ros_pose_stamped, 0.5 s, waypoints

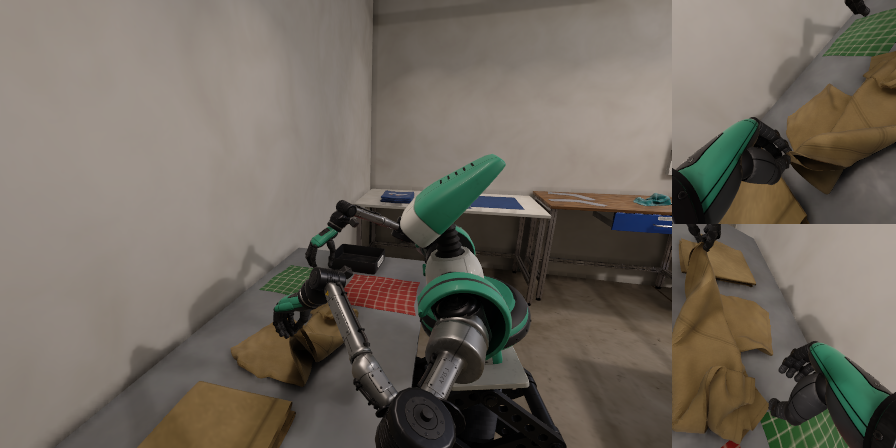R 491 -203 193, -1 1 -100, 81 58 0, 40, tips 15 19 124, 21 74 125, 4 75 125, -12 75 122, -27 77 109. L 470 179 173, 9 -4 -100, -90 43 -10, 0, tips 16 -50 121, 22 -61 126, 5 -48 123, -12 -50 122, -27 -52 109. Base. Camera 208 884 681, 20 -94 -29, -98 -20 -1
right_pose: {position: {x: 0.4914, y: -0.2032, z: 0.1927}, orientation: {x: -0.457, y: -0.889, z: -0.003, w: 0.004}}
right_gripper: {position: 0.0404}
right_thumb: {thumb_x: 0.0154, thumb_y: 0.0189, thumb_z: 0.1241}
right_index: {index_x: 0.0210, index_y: 0.0739, index_z: 0.1252}
right_middle: {middle_x: 0.0043, middle_y: 0.0748, middle_z: 0.1250}
right_ring: {ring_x: -0.0124, ring_y: 0.0748, ring_z: 0.1218}
right_little: {little_x: -0.0275, little_y: 0.0769, little_z: 0.1090}
left_pose: {position: {x: 0.4698, y: 0.1787, z: 0.1732}, orientation: {x: -0.532, y: 0.845, z: -0.040, w: 0.029}}
left_gripper: {position: 0.0000}
left_thumb: {thumb_x: 0.0156, thumb_y: -0.0496, thumb_z: 0.1205}
left_index: {index_x: 0.0216, index_y: -0.0611, index_z: 0.1263}
left_middle: {middle_x: 0.0046, middle_y: -0.0485, middle_z: 0.1226}
left_ring: {ring_x: -0.0123, ring_y: -0.0499, ring_z: 0.1217}
left_little: {little_x: -0.0275, little_y: -0.0518, little_z: 0.1090}
base: {forward: 0.0000, left: 0.0000, turn_left: 0.000}

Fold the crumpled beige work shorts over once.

right_pose: {position: {x: 0.4936, y: -0.2026, z: 0.1918}, orientation: {x: -0.462, y: -0.887, z: -0.003, w: 0.001}}
right_gripper: {position: 0.0406}
right_thumb: {thumb_x: 0.0153, thumb_y: 0.0190, thumb_z: 0.1241}
right_middle: {middle_x: 0.0038, middle_y: 0.0746, middle_z: 0.1248}
right_ring: {ring_x: -0.0124, ring_y: 0.0750, ring_z: 0.1218}
right_little: {little_x: -0.0273, little_y: 0.0773, little_z: 0.1089}
left_pose: {position: {x: 0.4723, y: 0.1781, z: 0.1711}, orientation: {x: -0.535, y: 0.843, z: -0.041, w: 0.030}}
left_thumb: {thumb_x: 0.0187, thumb_y: -0.0710, thumb_z: 0.1084}
left_index: {index_x: 0.0198, index_y: -0.0397, index_z: 0.1179}
left_middle: {middle_x: 0.0048, middle_y: -0.0453, middle_z: 0.1210}
left_ring: {ring_x: -0.0123, ring_y: -0.0498, ring_z: 0.1217}
left_little: {little_x: -0.0274, little_y: -0.0527, little_z: 0.1090}
